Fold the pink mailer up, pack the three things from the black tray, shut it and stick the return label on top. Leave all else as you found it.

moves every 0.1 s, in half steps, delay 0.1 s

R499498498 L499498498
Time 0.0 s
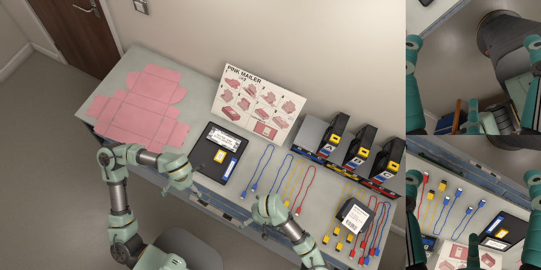C565 R561820306500600500415500552142t500418647i571541647m429541647e601784253 L483798333500600500585500448142t500582647i571459647m429459647e420764349

R499494498 L499494498
R499484498e499488503 L499484498e503488501
R499468498e499472503 L498468496e503472501
R499450498e499454503 L498450496e503454501
R498434496e498440501 L498434496e502440499
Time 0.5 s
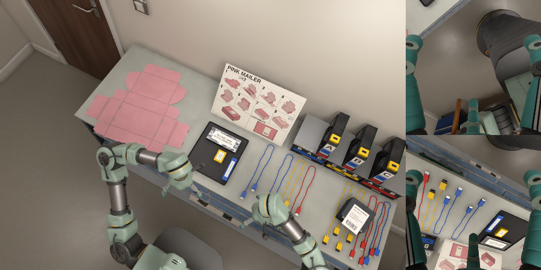C565 R561816306500600500415500552142t500418647i571541647m429541647e600781253 L483794333500600500585500448142t500582647i571459647m429459647e420761349

R498428496e496434502 L498428496e503434496
R498430496e496436502 L499430498e503436496
R499438498e499442503 L499440498e503442501
R499440498e499442503 L499440498e503444501
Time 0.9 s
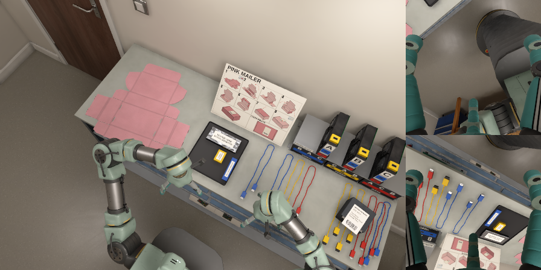C565 R561806306500600500415500552142t500418647i571541647m429541647e600771253 L483784332500600500585500448142t500582647i571459647m429459647e420751348

R497440499e499442503 L499442498e501444502
R497440499e499444503 L499440498e501444502
R497440499e499444503 L498440496e501444502
R499440498e499444503 L498440496e501444502
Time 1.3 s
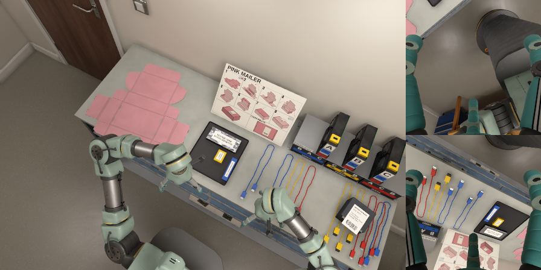C565 R561797306500600500415500552142t500418647i571541647m429541647e600762253 L483775333500600500585500448142t500582647i571459647m429459647e420742348

R499442498e501444502 L498442496e502446504
R498444496e501446502 L499444498e502446504
R498450496e504450503 L499450498e502450508
R498464496e504464503 L499464498e502462508
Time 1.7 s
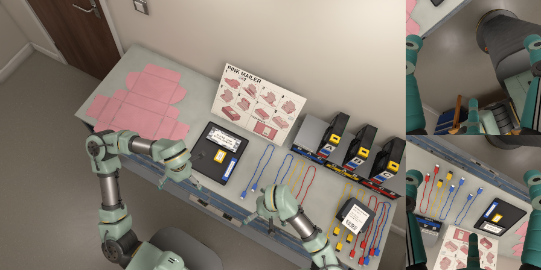C565 R561788306500600500415500552142t500418647i571541647m429541647e600753253 L483767332500600500585500448142t500582647i571459647m429459647e420734348

hold
hold
hold
hold
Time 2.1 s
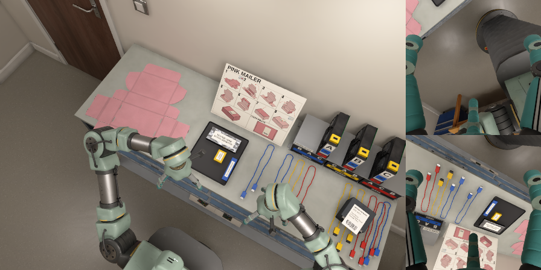C565 R561786306500600500415500552142t500418647i571541647m429541647e601751253 L483765333500600500585500448142t500582647i571459647m429459647e420731349

hold
R503510501506500506500 L501508511492460493500
R506524503510500515500 L506522524483420486500
R512538505513502520500 L508538536477384483500
R513544507515502524500 L511546542473372483500
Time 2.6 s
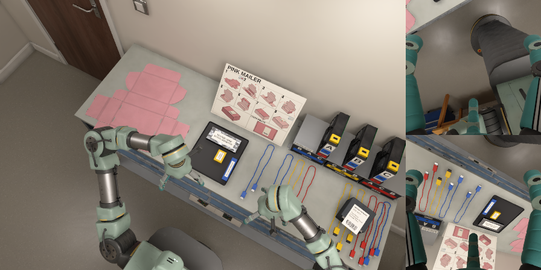C565 R562789307495600504415493552142t500418647i571541647m429541647e603756251 L484767335506600495597493476142t500582647i571459647m429459647e418737353

R513546507516502525500 L511552542470372487500
R513546507516500525500 L512554539469376489500
R512546505516502525500 L511558537467382493500
R514546506516502525500 L513560536466390496500
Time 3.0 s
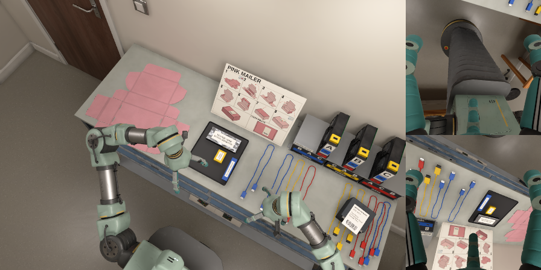C565 R564797308482598512417478551142t500418647i571541647m429541647e608768247 L487776342519597487590488541142t500582647i571459647m429459647e414750358

R514546504516502525500 L511564537465398498500
R514548506516502525500 L512566539465406498500
R513548507516500525500 L512570539462410502500
R513548507516500525500 L512574539461412503500
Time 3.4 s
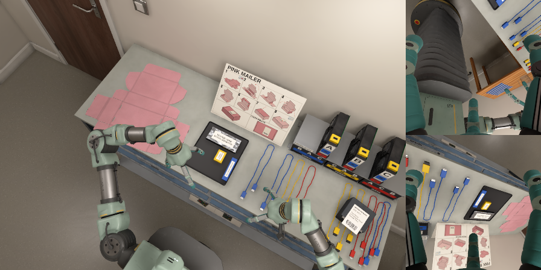C565 R566804310469593520422463550142t500418647i571541647m429541647e611779241 L489786348528594481557499582142t500582647i571459647m429459647e410763361

R513546507518502525500 L512578539455412506500
R513546507518502525500 L512582539449408507500
R513546507518502525500 L512588539443404508500e482602505
R513548507516502525500 L512592539437400509500
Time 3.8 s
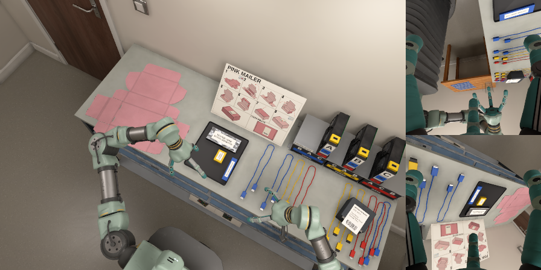C565 R567811311457586528428449546142t500418647i571541647m429541647e612790234 L491798353536589473514524596142t500582647i571459647m429459647e407776363

R513548507516502525500 L510596540431396510500
R513548507516502525500 L510600540424394511500
R513548507516502525500 L510606540418392512500
R513546507515500524500 L508604536418398512500
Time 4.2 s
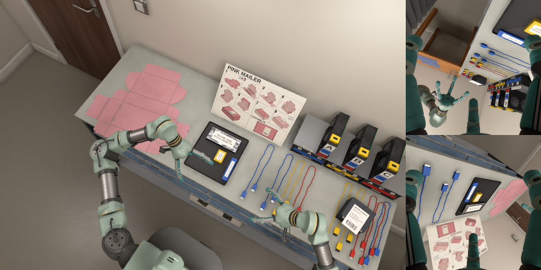C565 R569819313446577535436436542142t500418647i571541647m429541647e612799227 L494813360549579464463557574142t500582647i571459647m429459647e402792361

R509534504511500517500 L507578526437424509500
L503544514462454505500
hold
hold
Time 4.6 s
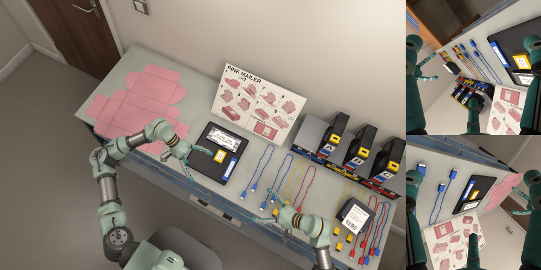C565 R570823314441571539441429539142t500418647i571541647m429541647e611803224 L495823363559571461441571539142t500582647i571459647m429459647e399802358

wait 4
R496496497 L498496496
R496494497 L497494495
hold
hold
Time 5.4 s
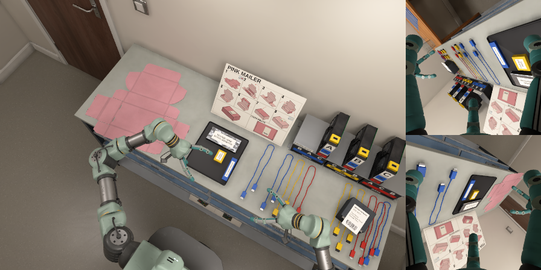C565 R570823314441571539441429539142t500418647i571541647m429541647e611803224 L495823363559571461441571539142t500582647i571459647m429459647e398802358

hold
hold
B500502501
B502507502
B504515504
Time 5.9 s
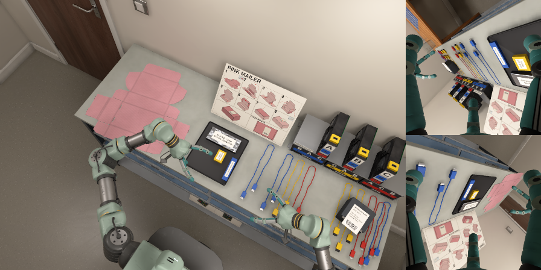C565 R570823314441571539441429538142t500418647i571541647m429541647e611803225 L495823363559571461441571539142t500582647i571459647m429459647e397802359

B506524506
B507533509
B509541512
B510547514
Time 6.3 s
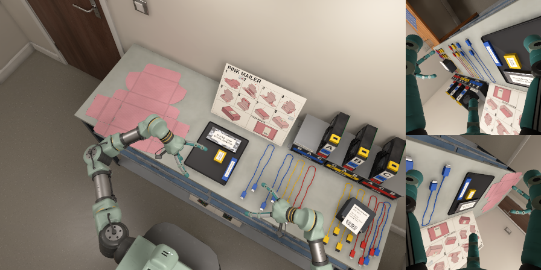C565 R561823323440571538440429537142t500418647i571541647m429541647e602803238 L485823371560571462440571537142t500582647i571459647m429459647e385802365

B511553515
B513559516
B514565518
B515568519
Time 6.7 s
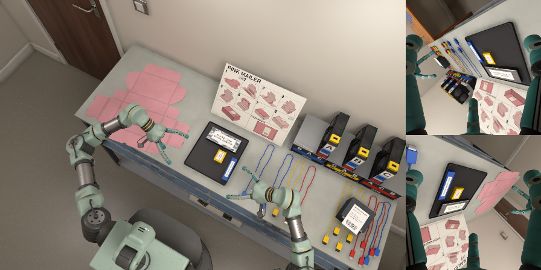C565 R541823342438571535438429535142t500418647i571541647m429541647e584803259 L463823386561571465438571535142t500582647i571459647m429459647e363802378

B515571520
R495496498 B515573521
B515575521
B516575521
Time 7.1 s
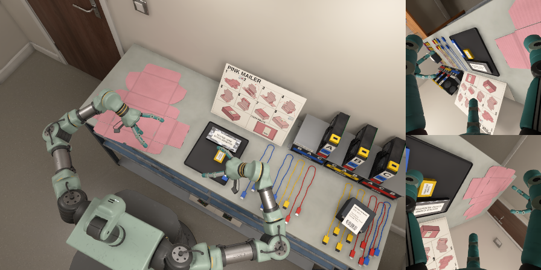C565 R512823367437571531437429531142t500418647i571541647m429541647e561803286 L432823406563571468437571531142t500582647i571459647m429459647e333802391

B516574521
B515571521
B515568519
B514564518
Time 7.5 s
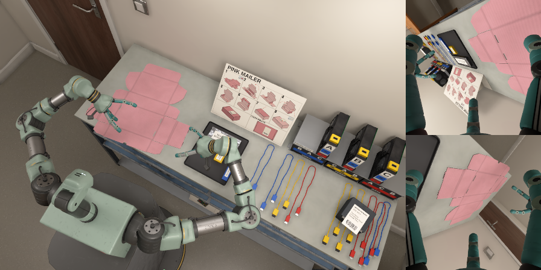C565 R482823390435571527435429528142t500418647i571541647m429541647e536803311 L400823424565571472435571527142t500582647i571459647m429459647e302802403

B513560517
B511554515
B511548513
B509541511
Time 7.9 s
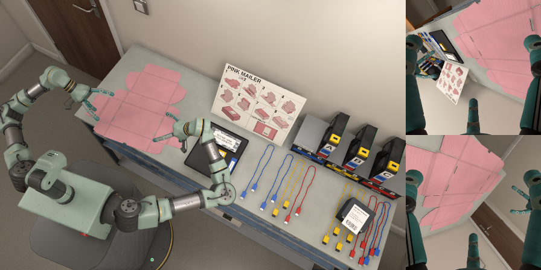C565 R457823406434571524433430524142t500418647i571541647m429541647e516803329 L373823437566570475434571524142t500582647i571459647m429459647e278802412

B507533510
B505524507
B504516505
B502508502
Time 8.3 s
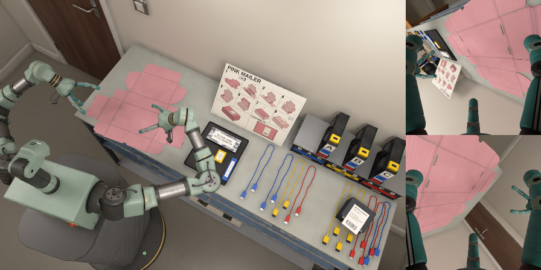C565 R444823415433571523433430523142t500418647i571541647m429541647e506803338 L359823444567570477433571523142t500582647i571459647m429459647e267802415

hold
hold
hold
hold
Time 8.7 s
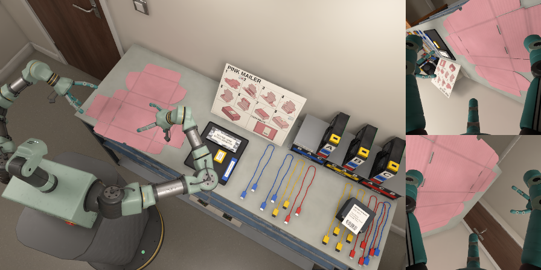C565 R444823415433571523433429523142t500418647i571541647m429541647e506803339 L359823444567571477433571523142t500582647i571459647m429459647e266802415

hold
E495503
E475512
E449525
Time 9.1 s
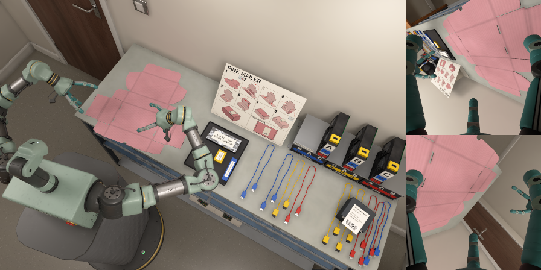C565 R443823416433571523433429523142t500418647i571541647m429541647e506803339 L358823444567571477433571523142t500582647i571459647m429459647e266802415

E429535
E431534
hold
hold
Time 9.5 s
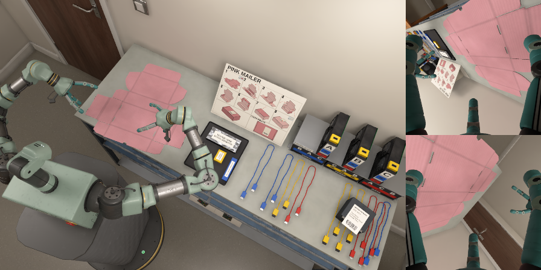C565 R443823415433571523433429523142t500418647i571541647m429541647e506803339 L358823444567571477433571523142t500582647i571459647m429459647e266802415

hold
hold
hold
hold
hold
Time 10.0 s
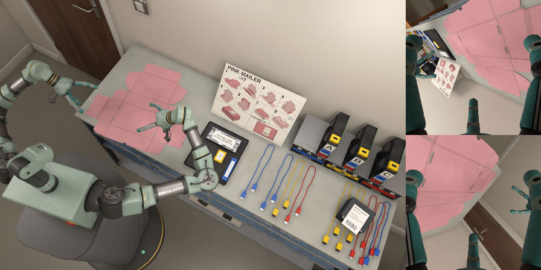C565 R443823415433571523433429523142t500418647i571541647m429541647e506803339 L358823444567571477433571523142t500582647i571459647m429459647e266802415

R491548475500502500500 L515548472500502500500
R484596451500504500500 L528596447
R479630435 L538632429500504500500
R479632435500504500500 L540634428
R482616448500504500500 L534618441502504499500
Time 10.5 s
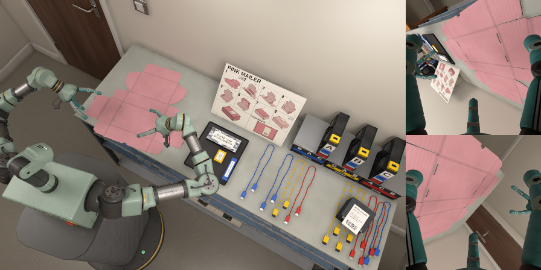C565 R441836409434571524433429524142t500418647i571541647m429541647e506810330 L362836438566571476433571523142t500582647i571459647m429459647e266810412

R486600462 L529600456
R489578479 L521578473
R488560491 L516560483
R479536501 L519536486
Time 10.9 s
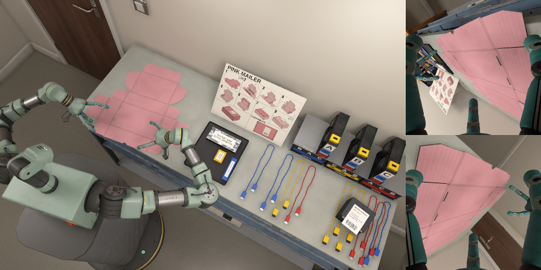C565 R439852404434571525434429525142t500418647i571541647m429541647e506815324 L367852431566571475434571525142t500582647i571459647m429459647e267818410

R471516506 L525516487
R474490507 L523490488
R480474505 L520474490
R482456504501500502500 L516456492499500498500
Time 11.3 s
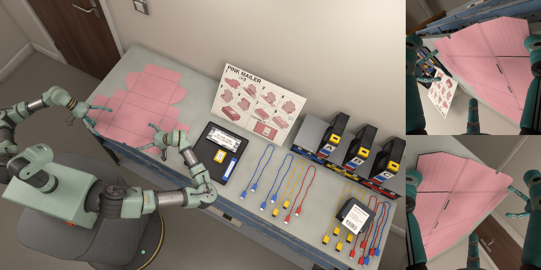C565 R436854405434571525433430525142t500416646i571541647m429541647e504817327 L370854429566571476433570525142t500583646i571459647m429459647e269819411

R480438505502500503500t500503501 L518438491497500495500t500497501
R472424508505500511500t500505502 L527424486495500489500t500495502
R460416511507500519500t500507503 L538416481493500481500t500493503
R443420519510500527500t500509504 L554420476490500473500t500491504
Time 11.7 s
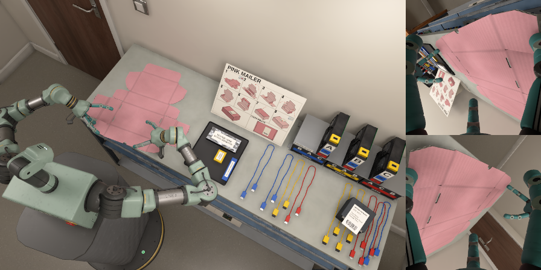C565 R433846406433570525435429525142t500412644i571541647m429541647e505815329 L373846429567570475435572524142t500589644i571459647m429459647e271817413

R428434524512500535500t500511505 L569434471488502465500t500489505
R415466529516498544500t500514505 L582468466483502457500t500486505
R410504530519498554500t500516506 L587504465479502447500t500484506
R429550525519498557500t500512504 L570550473478500445500t500489504
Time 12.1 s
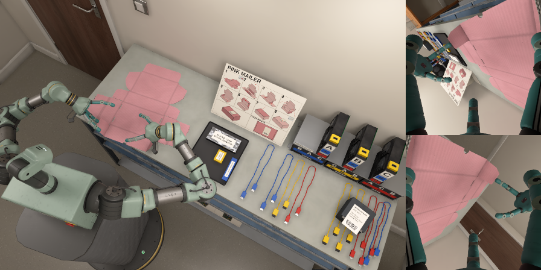C565 R424835409424559529445419520142t500422648i571541647m429541647e501820334 L382835425576559472445581521142t500577648i571459647m429459647e276822414

R457570515517500551500t500499500 L542570484479498452500t500501500
R480572505t500495499 L520574490488498465500t500506498
R486568500507502519500t500490497 L509570492t500510497
R490546499t500491497 L506546494t500509497
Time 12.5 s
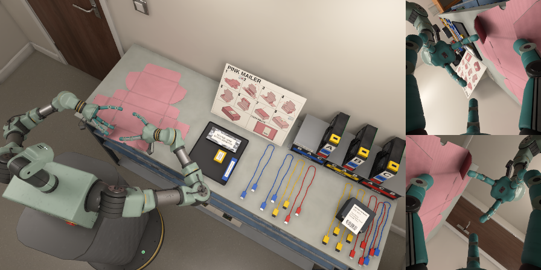C565 R416845412413537532466407513141t500427650i571541647m429541647e495833329 L390845422587536467466593513142t500573649i571459647m429459647e279836405

R496522498501502502500t500492497 L501522497499500498500t500508497
R515480493497500492500t500493498 L484480505504500510500t500507498
R537446487494500478500t500494498 L463446513508500521500t500506498
R568440477486500462500t500495498 L433440525515500540500t500506498
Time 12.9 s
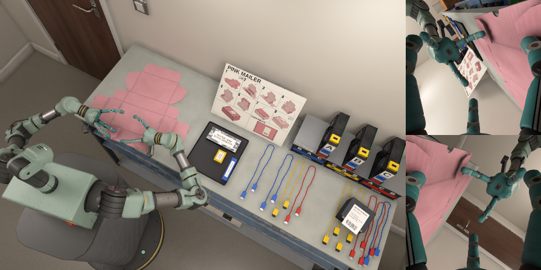C565 R416848412413536532466407513142t500419647i571541647m429541647e496832328 L390848422587536467466593512142t500581647i571459647m429459647e278835406

R594456473481500446500 L409456540521500553500
R619478483480500444500t500501500 L397476566520500556500t500499500
R638490502482500452500t500502501 L397490592517500546500t500497501
R647500522486500466500 L402500612511500533500
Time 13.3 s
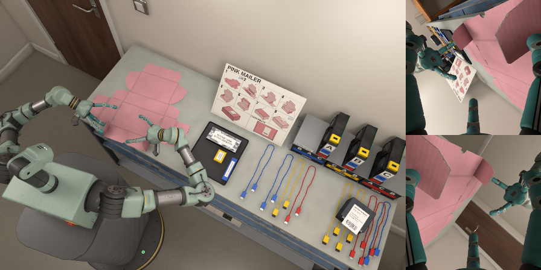C565 R431842409425560528444420521142t500416646i571541647m429541647e504816329 L377842429575559472445580521142t500584646i571459647m429459647e271819412

R648506533491500477500 L411508621506500522500
R642516544t500501500 L419516628504500514500
R633524547497500492500 L429522624504500510500
R596520537 L450520590503500505500
